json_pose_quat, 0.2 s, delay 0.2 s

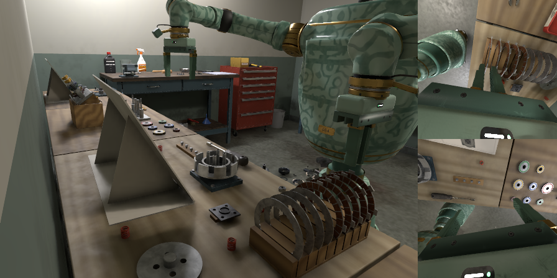R 501 -367 261, 0 0 -100, 36 -93 1, 110. L 421 257 154, 1 0 -100, 100 2 1, 13. Base. Camera 907 526 342, -49 -82 -31, -86 51 2
{"right": {"position": [0.501, -0.367, 0.261], "rotation": [0.003, 0.983, 0.181, 0.001], "gripper": 0.110}, "left": {"position": [0.421, 0.257, 0.154], "rotation": [0.003, 0.701, 0.713, 0.003], "gripper": 0.013}, "base": [0.000, 0.000, 0.000]}

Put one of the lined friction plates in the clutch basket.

{"right": {"rotation": [0.003, 0.983, 0.182, 0.002]}, "left": {"position": [0.420, 0.258, 0.127], "rotation": [-0.001, 0.701, 0.713, 0.000]}}
